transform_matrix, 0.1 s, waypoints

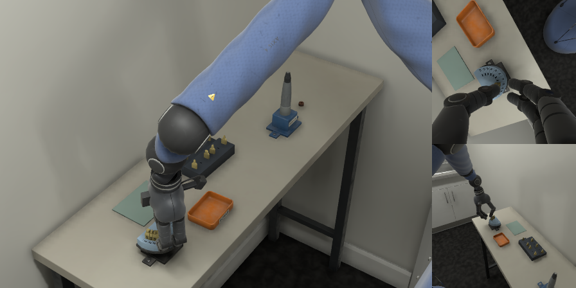R 650 204 95, 20 -8 -98, -91 35 -21, 13, tips 0 -19 176, 15 17 178, -15 17 178. Base. Camera -181 795 1126, 59 -52 -62, -67 -75 0
matrix: -0.358 -0.912 0.199 0.650 -0.934 0.349 -0.079 0.204 0.002 -0.214 -0.977 0.095; gripper: 0.013; thumb: 0.000 -0.019 0.176; index: 0.015 0.017 0.178; middle: -0.015 0.017 0.178
base: 0.000 0.000 0.000

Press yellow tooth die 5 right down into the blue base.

matrix: -0.361 -0.914 0.185 0.650 -0.933 0.351 -0.085 0.203 0.013 -0.203 -0.979 0.087; gripper: 0.014
